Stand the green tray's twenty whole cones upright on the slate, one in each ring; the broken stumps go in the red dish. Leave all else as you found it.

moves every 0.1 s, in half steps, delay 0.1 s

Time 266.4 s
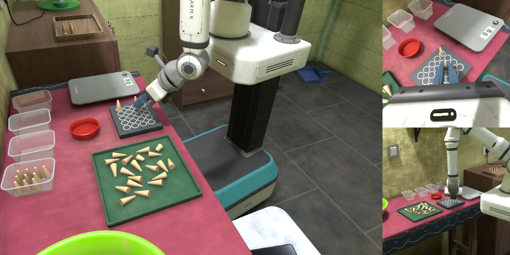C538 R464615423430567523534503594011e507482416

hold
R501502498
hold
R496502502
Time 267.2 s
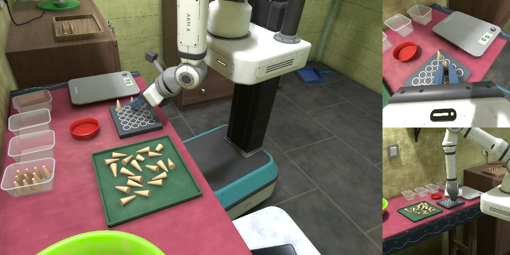C538 R460617425427563527535500594011e504487414

R482510506
R489508504
R497506500
R500504500500498500508
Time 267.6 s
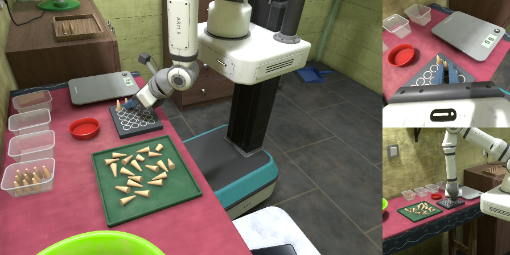C538 R456619427427563527535500594011e500489414

hold
R500502500500500500500
hold
R503496500
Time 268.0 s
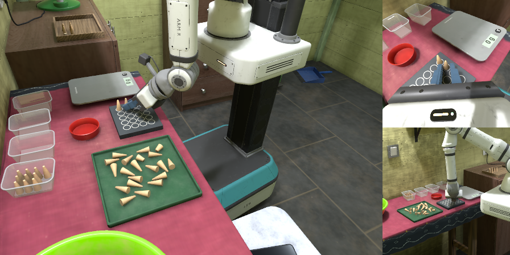C538 R456619427427563527534500594019e500489414

R511490496
R516482490
R518482481496496499500
R519486469487494491500
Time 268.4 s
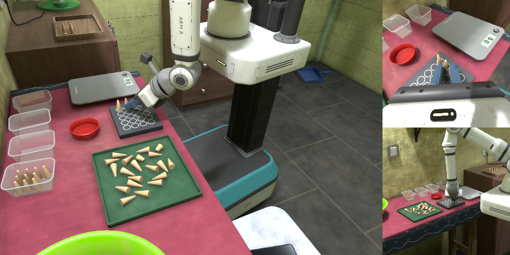C538 R458618426427563527534500594019e502488414

R524490441471494478500
R529490414459494465500
R530492397451496453500
R531494393450498444500
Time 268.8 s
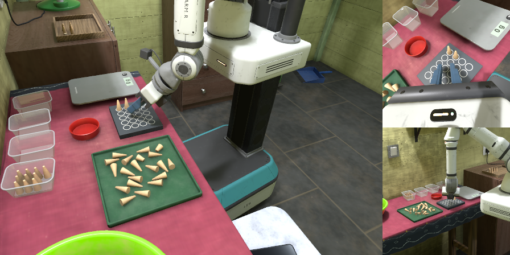C538 R462615415435575512531512594019e505479419

R530496391451502440500
R528496390452508436500
R527498391457514430500
R528498390461514425500
